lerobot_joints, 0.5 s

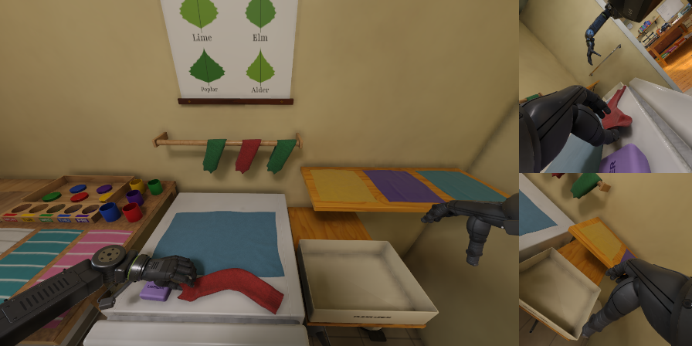R joints 34 126 -29 131 103 -44 27, 375 -385 370, 0 0 -100, 100 0 0, 81, tips 13 -10 103, 18 89 104, 3 90 105, -11 90 102, -24 88 86. L joints 19 68 -41 102 141 -60 -95, 391 207 145, 1 -57 -82, -2 82 -57, 29, tips 13 -18 105, 18 -59 105, 3 -60 105, -11 -60 102, -23 -61 91. Torso joints 715. Base. Head 0 32. Camera 142 0 668, 85 0 -53, 0 -100 0
{"right_j1.pos": 34.3, "right_j2.pos": 126.2, "right_j3.pos": -29.2, "right_j4.pos": 131.1, "right_j5.pos": 103.3, "right_j6.pos": -44.4, "right_j7.pos": 26.6, "right_grip.pos": 100, "right_thumb_x.pos": 12.5, "right_thumb_y.pos": -10.3, "right_thumb_z.pos": 103.3, "right_index_x.pos": 17.8, "right_index_y.pos": 89.0, "right_index_z.pos": 104.3, "right_middle_x.pos": 3.3, "right_middle_y.pos": 89.6, "right_middle_z.pos": 105.3, "right_ring_x.pos": -10.5, "right_ring_y.pos": 89.9, "right_ring_z.pos": 102.2, "right_little_x.pos": -23.7, "right_little_y.pos": 87.8, "right_little_z.pos": 85.8, "left_j1.pos": 19.4, "left_j2.pos": 67.8, "left_j3.pos": -40.6, "left_j4.pos": 101.8, "left_j5.pos": 141.3, "left_j6.pos": -59.9, "left_j7.pos": -95.4, "left_grip.pos": 36, "left_thumb_x.pos": 13.1, "left_thumb_y.pos": -18.2, "left_thumb_z.pos": 104.8, "left_index_x.pos": 17.6, "left_index_y.pos": -59.4, "left_index_z.pos": 105.3, "left_middle_x.pos": 3.0, "left_middle_y.pos": -60.2, "left_middle_z.pos": 104.8, "left_ring_x.pos": -10.8, "left_ring_y.pos": -59.8, "left_ring_z.pos": 102.3, "left_little_x.pos": -23.0, "left_little_y.pos": -61.4, "left_little_z.pos": 91.4, "t1.pos": 715.2, "forward.pos": 0.0, "left.pos": 0.0, "turn_left.pos": 0.0, "pan.pos": 0.0, "tilt.pos": 31.6}

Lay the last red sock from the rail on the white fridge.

{"right_j1.pos": 34.2, "right_j2.pos": 126.1, "right_j3.pos": -29.0, "right_j4.pos": 131.0, "right_j5.pos": 103.3, "right_j6.pos": -44.5, "right_j7.pos": 26.6, "right_grip.pos": 100, "right_thumb_x.pos": 12.5, "right_thumb_y.pos": -10.3, "right_thumb_z.pos": 103.3, "right_index_x.pos": 17.8, "right_index_y.pos": 89.0, "right_index_z.pos": 104.3, "right_middle_x.pos": 3.3, "right_middle_y.pos": 89.6, "right_middle_z.pos": 105.3, "right_ring_x.pos": -10.6, "right_ring_y.pos": 89.9, "right_ring_z.pos": 102.2, "right_little_x.pos": -23.7, "right_little_y.pos": 87.8, "right_little_z.pos": 85.8, "left_j1.pos": 19.2, "left_j2.pos": 73.4, "left_j3.pos": -38.6, "left_j4.pos": 106.3, "left_j5.pos": 144.3, "left_j6.pos": -55.9, "left_j7.pos": -92.3, "left_grip.pos": 35, "left_thumb_x.pos": 12.1, "left_thumb_y.pos": -19.3, "left_thumb_z.pos": 104.8, "left_index_x.pos": 17.7, "left_index_y.pos": -59.4, "left_index_z.pos": 105.4, "left_middle_x.pos": 3.4, "left_middle_y.pos": -60.8, "left_middle_z.pos": 105.2, "left_ring_x.pos": -10.8, "left_ring_y.pos": -59.8, "left_ring_z.pos": 102.3, "left_little_x.pos": -23.6, "left_little_y.pos": -61.5, "left_little_z.pos": 92.0, "t1.pos": 715.0, "forward.pos": 0.0, "left.pos": 0.0, "turn_left.pos": 0.0, "pan.pos": 0.0, "tilt.pos": 31.6}
